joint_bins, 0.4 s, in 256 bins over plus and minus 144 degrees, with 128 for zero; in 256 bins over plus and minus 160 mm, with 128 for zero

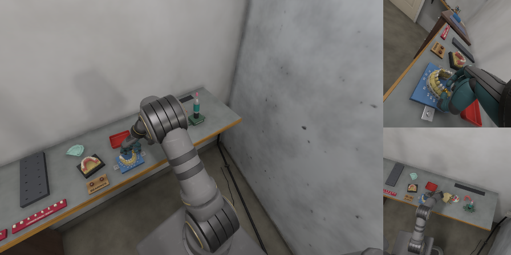R joints 3 38 -7 99 57 50 -116, 509 39 37, 0 0 -100, 39 92 0, 8, tips 15 24 90, 15 54 92, 5 36 62. Torso joints 536. Base. Head -39 48. Camera 1 109 688, 52 -43 -74, -63 -78 0

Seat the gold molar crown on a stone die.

127 125 127 128 126 130 131 56 127 124 129 127 134 127 128 128 129 128 128 128 128 128 128
